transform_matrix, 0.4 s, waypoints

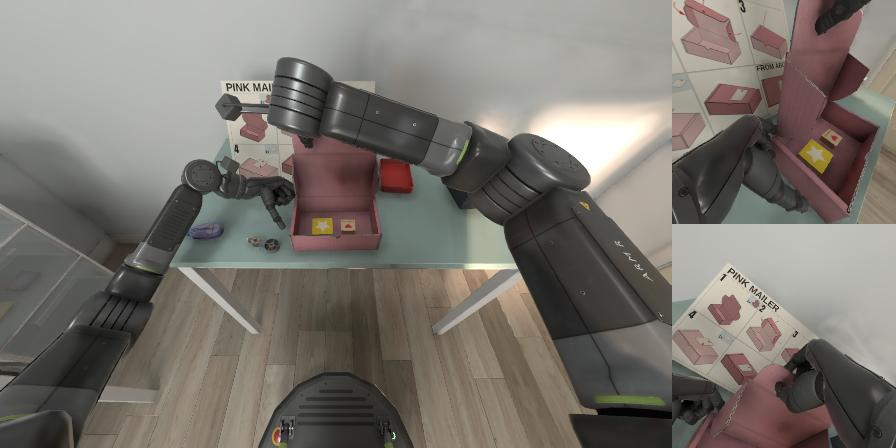R 600 58 1007, 34 0 -94, 94 -1 34, 0, tips 16 41 121, 17 54 122, 6 44 69, -10 41 61, -21 40 55. L 558 111 832, -32 -63 -71, -89 46 0, 72, tips 15 12 123, 16 -106 124, 6 -44 74, -10 -41 66, -21 -39 60. Base. Head 0 42. Camera 151 2 1269, 63 0 -77, 0 -100 0
right matrix: 0.007 0.940 0.342 0.600 1.000 -0.006 -0.003 0.058 -0.001 0.342 -0.940 1.007; gripper: 0.000; thumb: 0.016 0.041 0.121; index: 0.017 0.054 0.122; middle: 0.006 0.044 0.069; ring: -0.010 0.041 0.061; little: -0.021 0.040 0.055
left matrix: -0.322 -0.890 -0.322 0.558 -0.629 0.455 -0.630 0.111 0.708 0.000 -0.706 0.832; gripper: 0.072; thumb: 0.015 0.012 0.123; index: 0.016 -0.106 0.124; middle: 0.006 -0.044 0.074; ring: -0.010 -0.041 0.066; little: -0.021 -0.039 0.060
base: 0.000 0.000 0.000
head: 0.000 0.732

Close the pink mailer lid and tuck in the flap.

right matrix: 0.007 0.940 0.341 0.600 1.000 -0.006 -0.004 0.058 -0.002 0.341 -0.940 1.006; gripper: 0.002; thumb: 0.016 0.035 0.123; index: 0.016 0.058 0.124; middle: 0.007 0.044 0.066; ring: -0.010 0.042 0.058; little: -0.021 0.040 0.053
left matrix: -0.322 -0.890 -0.323 0.558 -0.629 0.456 -0.629 0.111 0.707 0.001 -0.707 0.832; index: 0.016 -0.107 0.124; little: -0.021 -0.039 0.059
